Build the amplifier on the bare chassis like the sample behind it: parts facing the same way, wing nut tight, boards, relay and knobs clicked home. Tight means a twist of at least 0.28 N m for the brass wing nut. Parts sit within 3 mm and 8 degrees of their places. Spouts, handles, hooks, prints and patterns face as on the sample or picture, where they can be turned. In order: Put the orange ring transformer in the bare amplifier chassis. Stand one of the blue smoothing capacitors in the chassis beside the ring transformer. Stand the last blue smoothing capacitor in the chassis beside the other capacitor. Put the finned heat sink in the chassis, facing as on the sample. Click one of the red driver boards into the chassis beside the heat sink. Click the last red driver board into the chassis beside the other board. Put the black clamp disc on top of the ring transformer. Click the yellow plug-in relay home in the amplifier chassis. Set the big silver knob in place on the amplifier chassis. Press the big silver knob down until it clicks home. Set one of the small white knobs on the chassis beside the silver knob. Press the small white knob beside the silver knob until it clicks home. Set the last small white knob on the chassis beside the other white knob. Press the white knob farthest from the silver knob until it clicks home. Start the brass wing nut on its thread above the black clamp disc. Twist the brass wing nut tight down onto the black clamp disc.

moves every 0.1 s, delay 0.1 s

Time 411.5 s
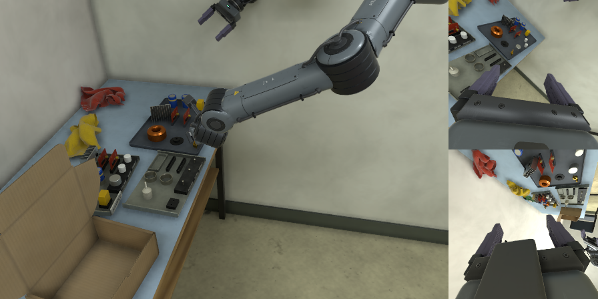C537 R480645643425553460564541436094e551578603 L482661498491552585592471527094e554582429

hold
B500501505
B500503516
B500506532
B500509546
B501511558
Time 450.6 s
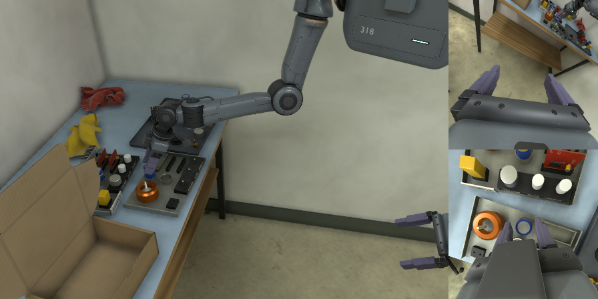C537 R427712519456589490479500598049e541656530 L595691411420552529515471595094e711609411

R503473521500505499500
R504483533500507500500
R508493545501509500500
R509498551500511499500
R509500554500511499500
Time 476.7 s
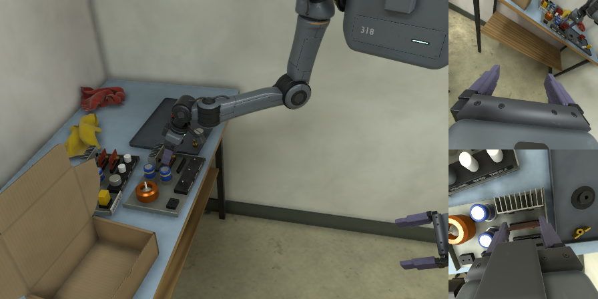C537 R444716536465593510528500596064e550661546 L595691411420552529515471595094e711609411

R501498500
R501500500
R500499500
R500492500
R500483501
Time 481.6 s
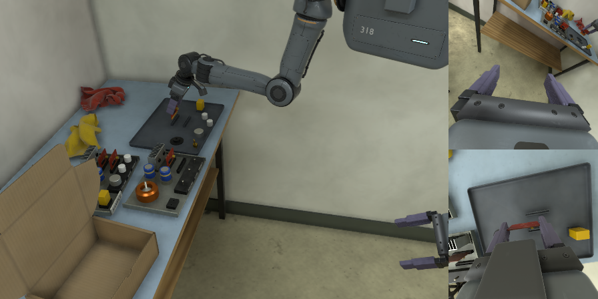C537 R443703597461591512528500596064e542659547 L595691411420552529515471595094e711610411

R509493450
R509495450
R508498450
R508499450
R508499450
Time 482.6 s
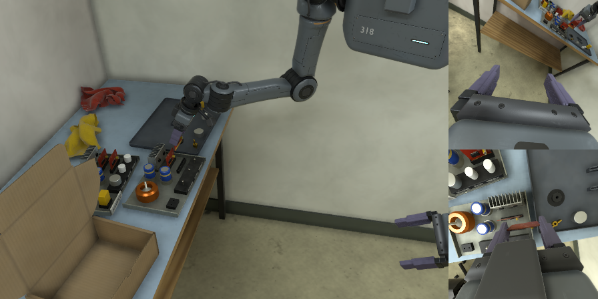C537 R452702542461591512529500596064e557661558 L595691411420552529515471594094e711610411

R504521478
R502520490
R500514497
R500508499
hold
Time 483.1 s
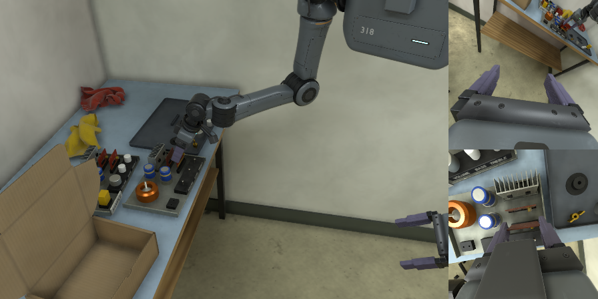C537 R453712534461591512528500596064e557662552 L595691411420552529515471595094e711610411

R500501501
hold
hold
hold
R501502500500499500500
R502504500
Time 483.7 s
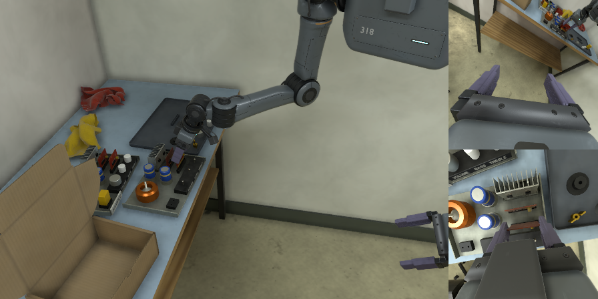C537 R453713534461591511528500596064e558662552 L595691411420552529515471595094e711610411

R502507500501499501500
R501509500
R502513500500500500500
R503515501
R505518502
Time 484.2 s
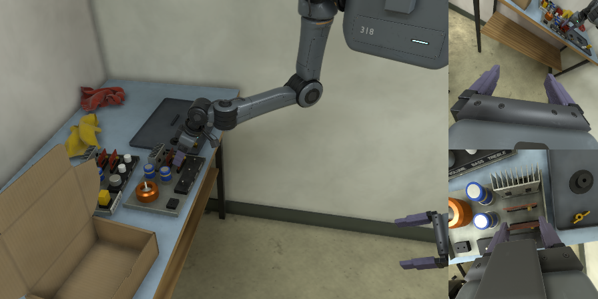C537 R454716534460591511527500596064e560662550 L595691411420552529515471595094e711609411

R506519502
R506520502
hold
hold
R505514501
R504509501
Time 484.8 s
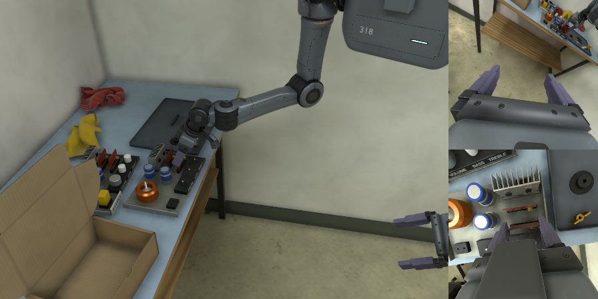C537 R453716534458590512527500596064e561662550 L595691411420552529515471594094e711610411

R502504500
R501499500
R501498500
hold
hold
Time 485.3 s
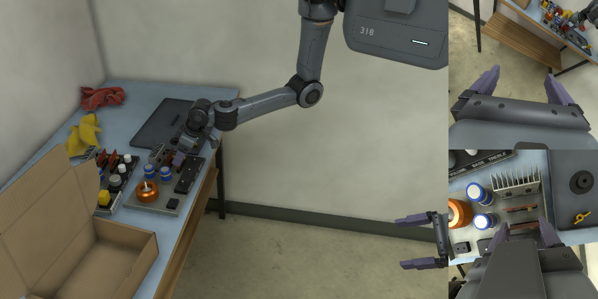C537 R453716534459590511527500596064e560662550 L595691411420552529515471595094e711610411

hold
R501498500500500498515
hold
hold
hold
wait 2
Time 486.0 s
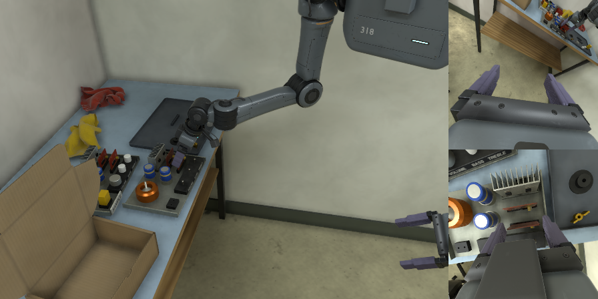C537 R454715534460591511527500596079e560662550 L595691411420552529515471595094e711609411

R499496500
R499488500
R499479503
R499472507500499499500
R496475516500499498470
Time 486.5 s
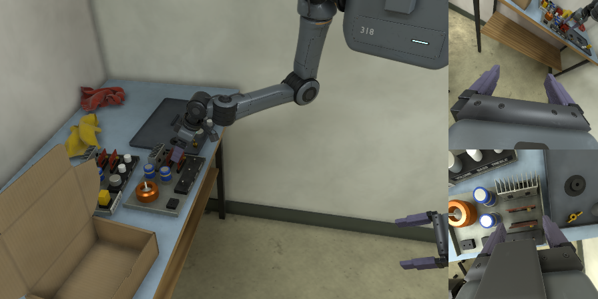C537 R453709534460591511527500596079e558662553 L595691411420552529515471595094e711610411

R494485528499499496500
R492495538498499494500
R491501545498498494500
R489506549499498494500
R490511550499498493500
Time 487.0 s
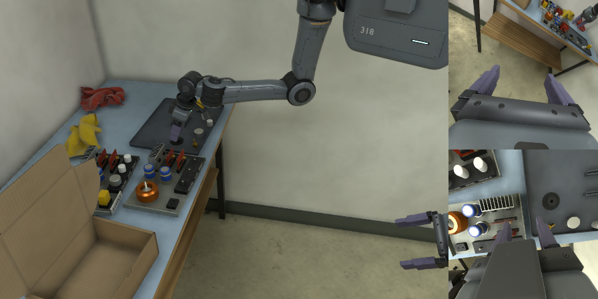C537 R450703553468595508524500597049e555661552 L595691411420552529515471595094e711610411

R491516546499499493500
R492524539499499495500
R495528528499499497500
R497525515500499498500
R499519506
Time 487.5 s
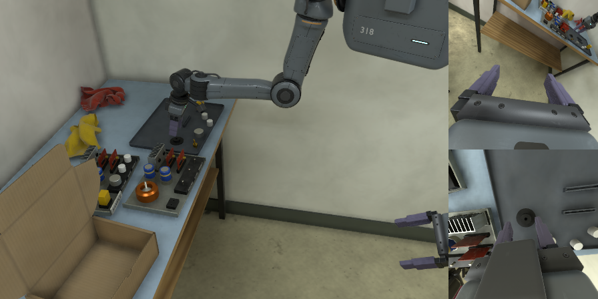C537 R446715574478597504522501598049e545660547 L595691411420552529515471595094e711610411

R500511501
R500506500
R500502500
hold
hold
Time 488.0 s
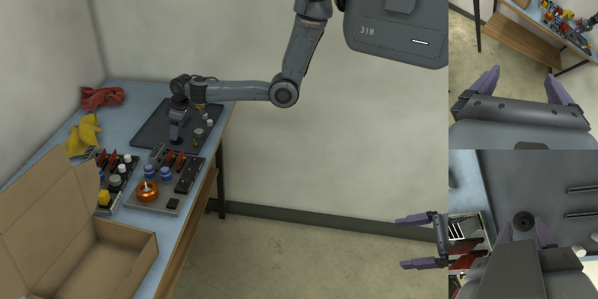C537 R446719575478597505521500598049e543659546 L595691411420552529515471595094e711610411

hold
R499504500
R498508500
R499509500
R499510500500500500460
R500509500500500500460
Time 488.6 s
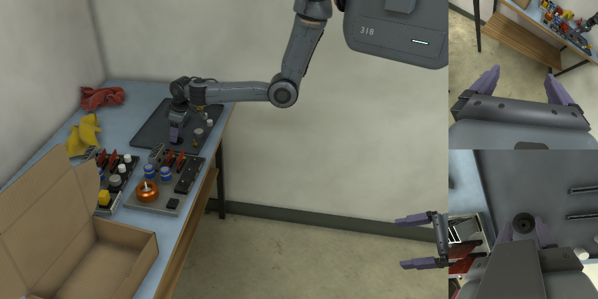C537 R445722575478597505521500598049e543659546 L595691411420552529515471595094e711610411

R500506500500501500460
R500503500500501500460
R500501500500500500468
R500500500
hold
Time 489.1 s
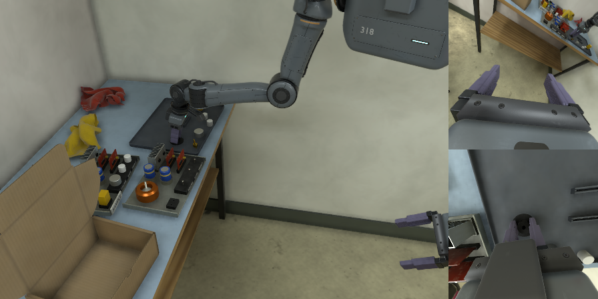C537 R445725575478597505522500598027e542659545 L595691411420552529515471595094e711610411

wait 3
R500492500
R500482498
R498470490500498501500
R495463480500495502500
R492467467500493503500
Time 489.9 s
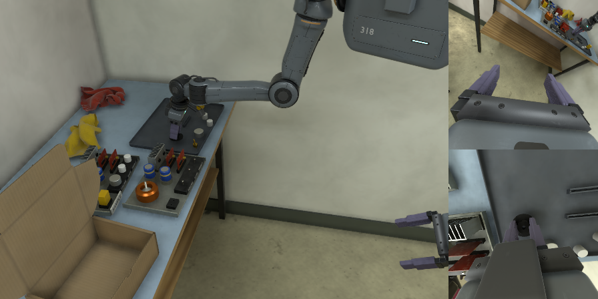C537 R445717573478597505521500598027e543659546 L595691411420552529515471594094e711610411

R489476456499491505500
R488485449499489507500
R488490446500488507500
R488493446501488506500
R488494447501489504500
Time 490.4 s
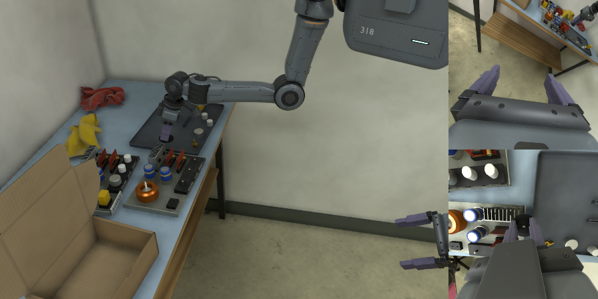C537 R439705549468595500503501600027e546660543 L595691411420552529515471595094e711610411

R489495447501489501500
R490495447501489498500
R491496446501488495500
R491497447501488494500
R491499447501489493500
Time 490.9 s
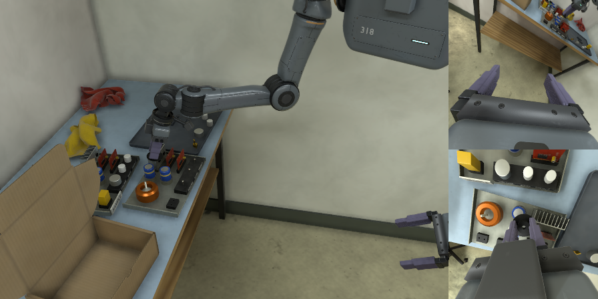C537 R432703517470595495479499598027e535656537 L595691411420552529515471595094e711610411

R492502451501490493500
R494505463500492496500
R496508476500494498500
R499509489
R499506497
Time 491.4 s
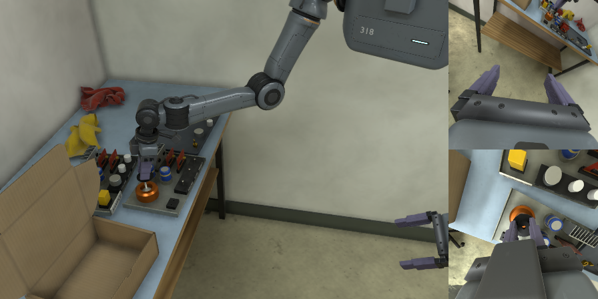C537 R429705497479598492465500594027e526650529 L595691411420552529515471595094e711610411

R500504500
hold
hold
R500500501
hold
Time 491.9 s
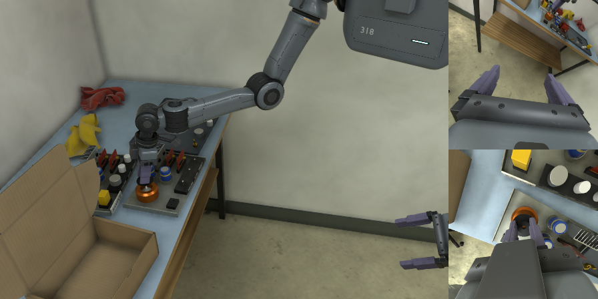C537 R429707496479597492464500593027e525650529 L595691411420552529515471595094e711610411

hold
R500505500
R499510499
R499514499
R500515500500500500515
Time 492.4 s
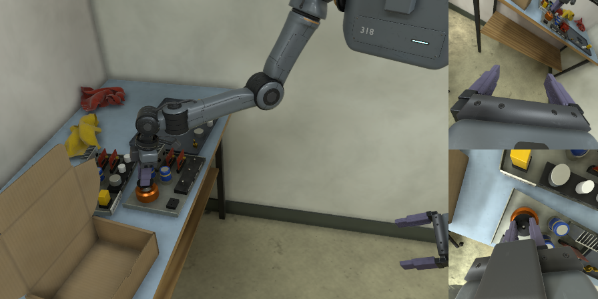C537 R428710496479598492464500593027e525650528 L595691411420552529515471595094e711610411

R500512500
R500507500
hold
hold
hold
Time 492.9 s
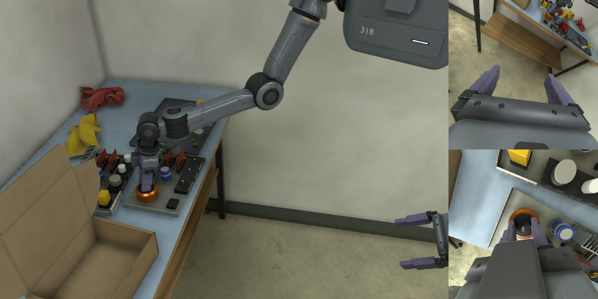C537 R428714496479598492464500593041e525650528 L595691411420552529515471595094e711610411

hold
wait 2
R500493500
R501485502
R503479513500502500500
R507479525499504501512
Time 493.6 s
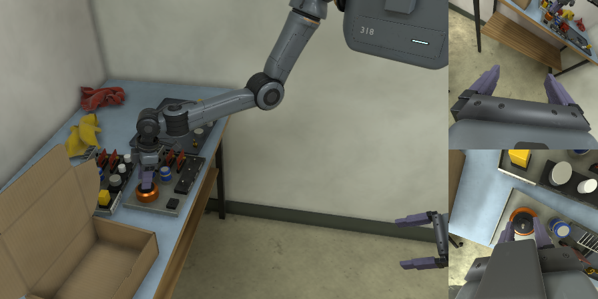C537 R429710497479597492465500594042e525650528 L595691411420552529515471595094e711610411

R510485538499505501500
R513492547500506501500
R513496551500507502500
R513499552500508502500
R514500551500507502500
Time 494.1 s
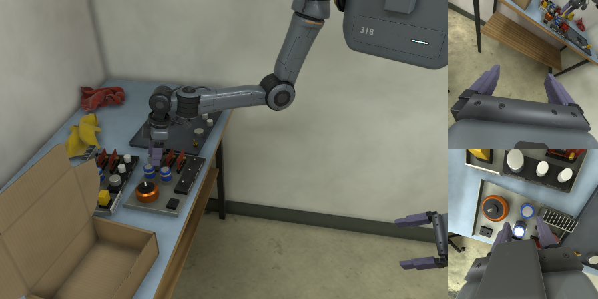C537 R435704521475597494475500597054e536656538 L595691411420552529515471594094e711610411

R514500551500507502500
R514501552500507502500
R513501551500507502500
R513500551500508501500
R514500551500508501500
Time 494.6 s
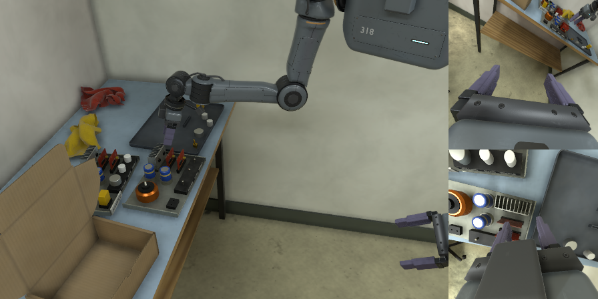C537 R443704549471596497489500599054e548660543 L595691411420552529515471595094e711610411

R514500551500507502500
R514500551500507502500
R513500551500507502500
R513499552500507502500
R514500552501507502500
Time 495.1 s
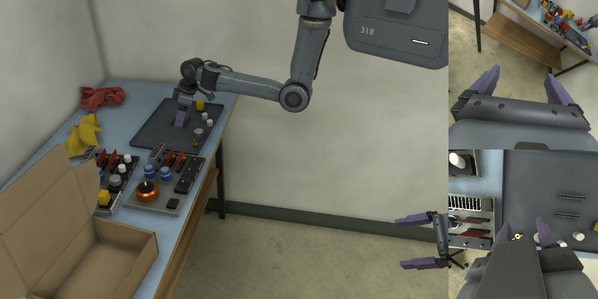C537 R452704580467594501504501600054e551661540 L595691411420552529515471595094e711610411

R513500551501508502500
R513501552501508502500
R513501551500507502500
R514502552500507502500
R514503552501507502500
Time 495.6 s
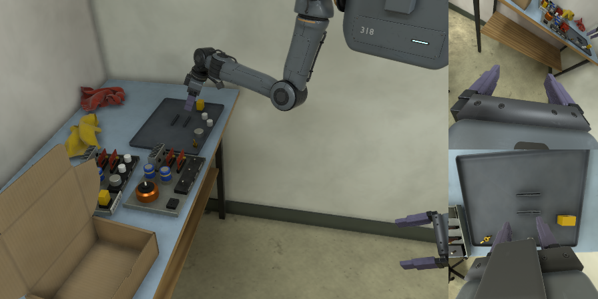C537 R459704605464593505516501599054e546660540 L595691411420552529515471595094e711610411

R514505551501507501500e482496513
R513506547501507501500
R509509535501506501500
R506511522501503501500
R503509510
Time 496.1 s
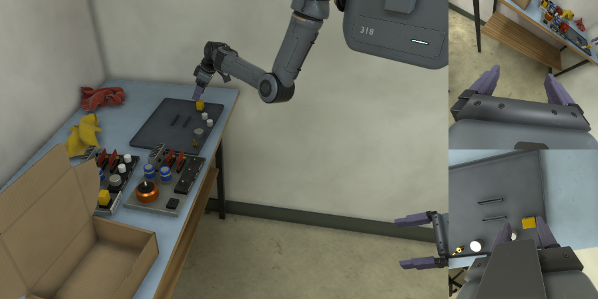C537 R466708629462592510527500596054e537657546 L595691412420552529515471594094e711610411

R501506503500501500500
R500503500
hold
hold
R501506500501501500500
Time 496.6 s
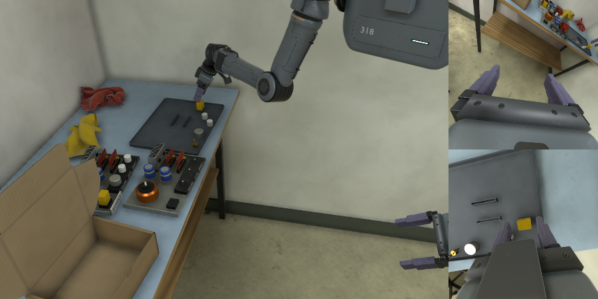C537 R467710630462592511528500596054e535657548 L595691411420552529515471595094e711610411

R501513500501502500500
R501518499500502500500
R500519500500501500460
R500515500500500500460
R500509500500500500460
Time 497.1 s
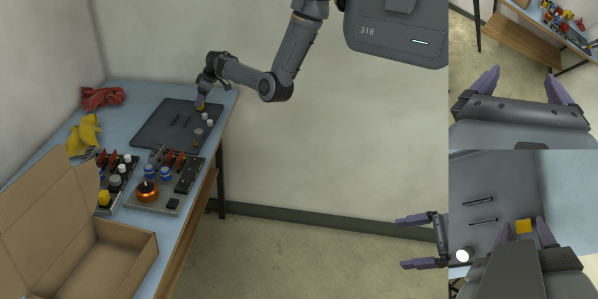C537 R467718630463592512530500595054e536657547 L595691411420552529515471595094e711610411

R500504500500500500460
R500501500500500500466
hold
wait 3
R500493500
R500485498
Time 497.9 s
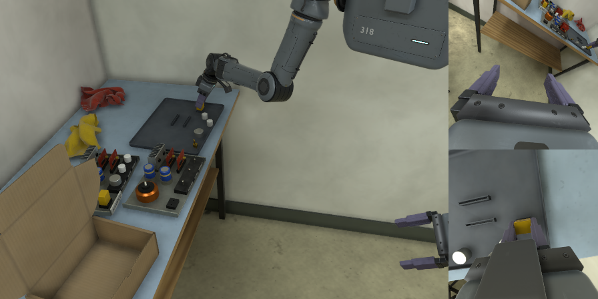C537 R467720630463592512530500595032e536657547 L595691411420552529515471595094e711610411

R499475492
R498470482
R496473467
R495479456
R495485449
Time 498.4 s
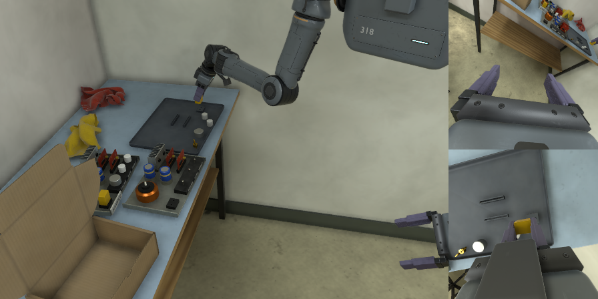C537 R466707622463592512531500595032e541658543 L595691412420552529515471594094e711610411

R495490448
R494493448
R494495447500499500500
R494497447
R494499447
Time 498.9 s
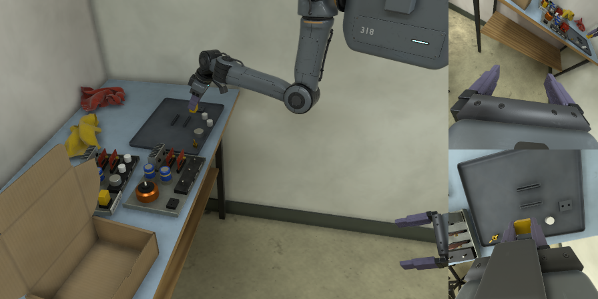C537 R462701593463592513530499595032e558661538 L595691411420552529515471595094e711610411

R493500447
R494500447e508501517
R494499446499499500500e500500519
R493499445
R494500447
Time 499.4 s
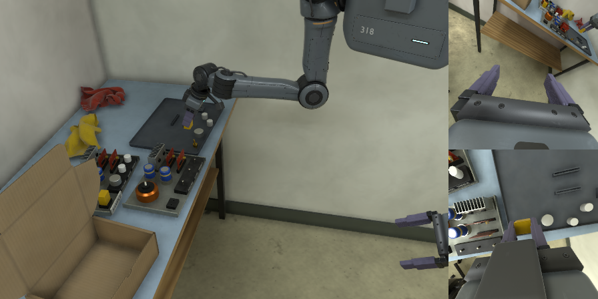C537 R459701564462592512530500595032e565662549 L595691411420552529515471595094e711609411

R494500447
R494500446
R494500446
R495500446500499500500
R495501447
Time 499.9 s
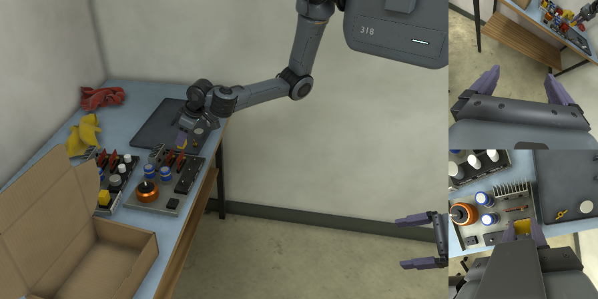C537 R455701535463592512530499596032e552660560 L595691411420552529515471595094e711609411

R495502447
R494503446499499500500
R494506446
R495509447
R495514451
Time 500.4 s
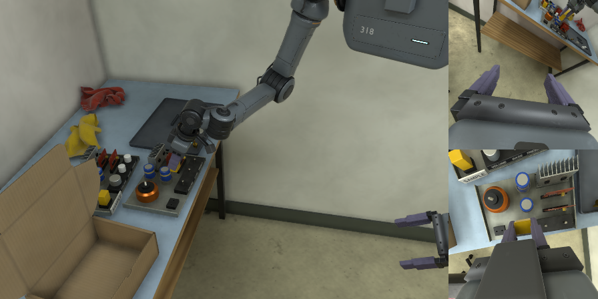C537 R452703506462592512529500596032e537657549 L595691411420552529515471595094e711609411

R496519456
R498521470
R499520485
R500515496
R500509500
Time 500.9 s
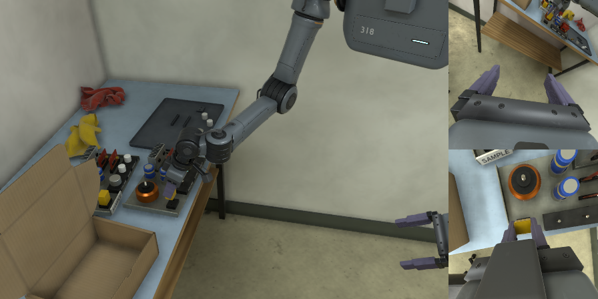C537 R450713486462592512529500596032e537655530 L595691411420552529515471595094e711609411

hold
hold
hold
R501503500
R502505500500499500500
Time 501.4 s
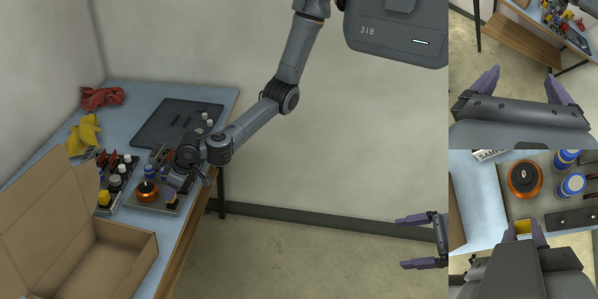C537 R450715486462592511528500596032e538655529 L595691411420552529515471595094e711609411

R502505500
R501506501
R501510501
R502514502
R504519503
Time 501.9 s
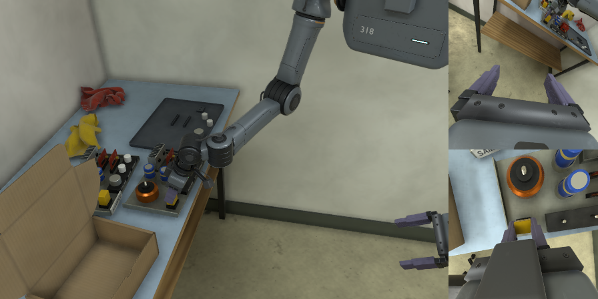C537 R450717486462592511528500596032e539656529 L595691411420552529515471595094e711609411

R505523504
R506524504
R507527505
hold
hold
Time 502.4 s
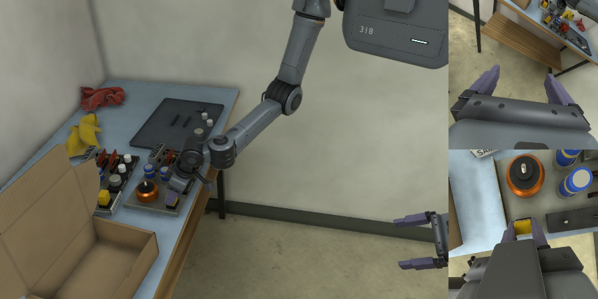C537 R450719486460591512528500596032e541656528 L594691411419552529515471595094e710610411

R504502500500500500500 L503500500
hold
R503502500
hold
hold
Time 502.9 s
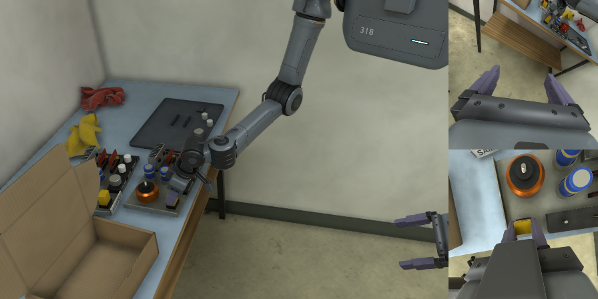C537 R450719486459591511528500596032e541656529 L595691411420552529515471595094e710610411

R503501500
hold
hold
R503500500500500499515
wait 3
R500500500
hold
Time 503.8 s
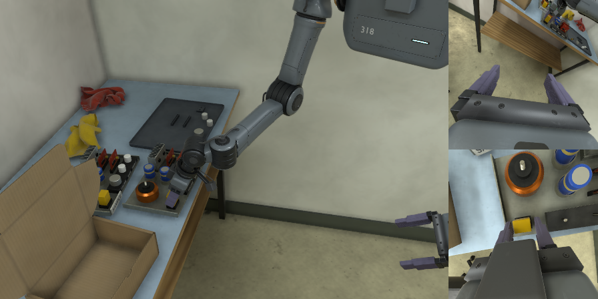C537 R451719486460591511528500596047e541656529 L595691411420552529515471595094e711610411

R500496500
R500488500
R500480502
R500476505
R502480516500501500513
